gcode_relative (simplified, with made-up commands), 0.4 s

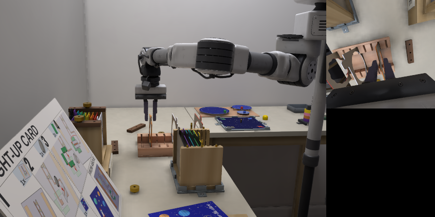R 724 -18 136, 0 0 -100, 96 29 0, 18. Base. Camera 455 1110 454, 19 -95 -24, -98 -19 1

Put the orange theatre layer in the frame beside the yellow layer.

G91 G1 X0.0 Y0.0 Z0.0 A0.0 B0.0 C0.0 S0.3
